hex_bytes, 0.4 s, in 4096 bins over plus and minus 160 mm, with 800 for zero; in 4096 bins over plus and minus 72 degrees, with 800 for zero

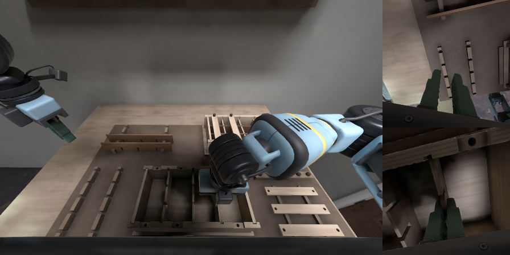R 76 416 129, 0 100 0, 100 0 0, 5. L -343 262 232, 0 100 0, 91 0 -42, 18. Base. Head 0 45. Camera 1369, 0 71 71, 100 0 0

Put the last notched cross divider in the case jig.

7F88047EC8028048029E98E98248B08008038D4BF2800800800800800
